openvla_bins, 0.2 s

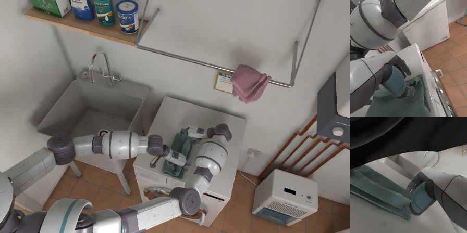R 78 145 1543, -36 42 83, -86 -49 -13, 40, tips 22 27 153, 30 88 155, 6 88 155. L 17 295 1433, 3 56 83, -99 -8 9, 40, tips 21 -28 153, 30 -88 155, 6 -88 154. Camera 2265, 4 -56 -83

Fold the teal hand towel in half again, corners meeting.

128 115 109 128 128 128 87 128 128 128 128 128 128 128 128 128 127 115 108 129 138 117 87 128 128 128 128 128 128 128 128 128
